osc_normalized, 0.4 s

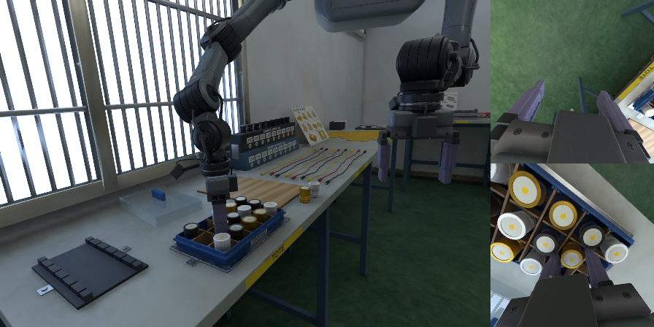R 484 -364 51, 0 1 -100, 91 42 0, 44. L 463 33 170, 0 0 -100, 0 -100 0, 94. Base. Camera 1025 -135 332, -93 -27 -24, -27 96 -6

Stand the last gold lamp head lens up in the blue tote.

[-0.098, 0.062, 0.158, 0.000, 0.000, 0.000, -0.15, 0.000, 0.000, 0.000, 0.000, 0.000, 0.000, -1.00, 0.000, 0.000, 0.000]
